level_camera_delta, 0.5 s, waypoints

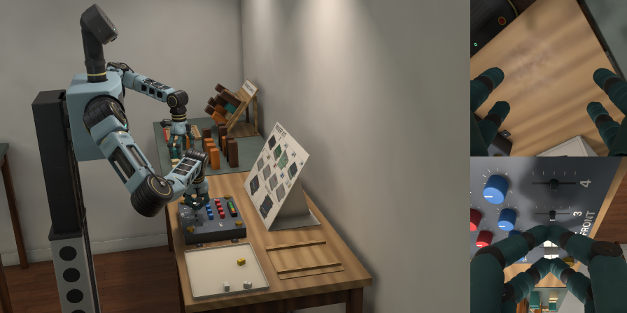R -174 809 1775, -9 89 45, -98 0 -19, 0, tips 18 -6 131, 19 5 131, -19 7 131, -19 -4 131. L -252 746 2150, 0 100 0, 44 0 90, 80, tips 19 48 131, 19 -48 131, -19 -47 131, -19 47 131. Base. Camera 902, -2 34 94, 100 4 0

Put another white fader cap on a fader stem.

R556502291493499498519t500489500i500512500m500510500r500487500 L500500499500500500501t500500500i500500500m500500500r500500500 B500500500
